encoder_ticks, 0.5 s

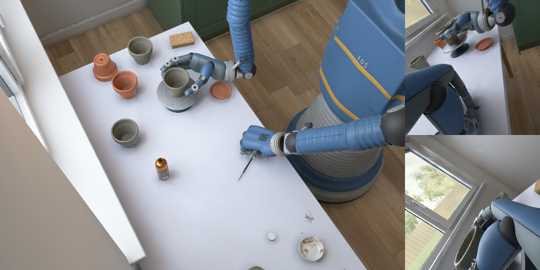R joints 102 14 10 109 11 103 78, 762 -372 140, 97 24 4, 23 -97 3, 124, tips 26 0 198, 37 150 199, 7 150 199, -22 150 194. L joints 117 12 29 106 -31 5 -32, 602 17 1, 0 -1 -100, -47 89 0, 0, tips 30 -64 175, 33 -87 177, 11 -70 118, -18 -65 105. Torso joints 206. Camera 1178 590 1633, -23 -41 -89, -87 49 0
3210,2211,2164,3292,2171,3218,2941,124,26,0,198,37,150,199,7,150,199,-22,150,194,3374,2183,2374,3256,1694,2102,1678,0,30,-64,175,33,-87,177,11,-70,118,-18,-65,105,206

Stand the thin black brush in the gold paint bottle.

3226,2228,2146,3364,2154,3267,2958,125,26,0,198,37,150,199,7,150,199,-22,150,194,3397,2186,2376,3265,1697,2088,1683,0,30,-67,174,33,-85,177,11,-70,108,-18,-66,96,206
